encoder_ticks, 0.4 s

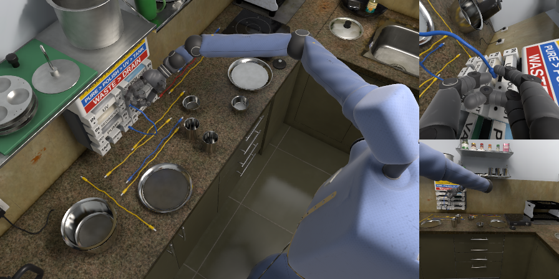R joints 73 42 -75 83 -35 18 86, 994 -67 331, 34 83 -44, 49 24 84, 0, tips 0 -6 167, 15 18 178, -15 -25 119. Torso joints 858. Base. Camera 200 567 1502, 30 -47 -83, -84 -54 0
2875,2525,1194,2995,1647,2255,3022,0,0,-6,167,15,18,178,-15,-25,119,858,0,0,2048

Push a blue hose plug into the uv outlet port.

2876,2521,1195,2979,1649,2265,3014,0,0,10,156,15,-5,168,-15,-25,119,858,0,0,2048
